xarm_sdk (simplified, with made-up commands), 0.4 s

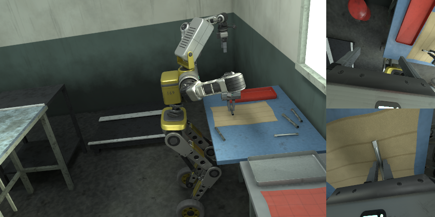R 288 -117 46, 0 -1 -100, -100 0 0, 15. L 312 295 309, 0 0 -100, 0 -100 0, 110. Base. Camera 77 -1657 897, -12 88 -46, 99 5 -15
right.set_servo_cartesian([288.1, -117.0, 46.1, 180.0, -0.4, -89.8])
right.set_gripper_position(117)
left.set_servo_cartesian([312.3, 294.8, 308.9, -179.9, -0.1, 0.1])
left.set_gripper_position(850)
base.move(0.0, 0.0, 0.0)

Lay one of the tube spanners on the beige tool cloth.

right.set_servo_cartesian([288.5, -109.6, 15.7, 180.0, -0.1, -89.9])
right.set_gripper_position(0)
left.set_servo_cartesian([312.3, 294.5, 309.1, -180.0, -0.1, 0.1])
base.move(0.1, -0.1, 0.0)
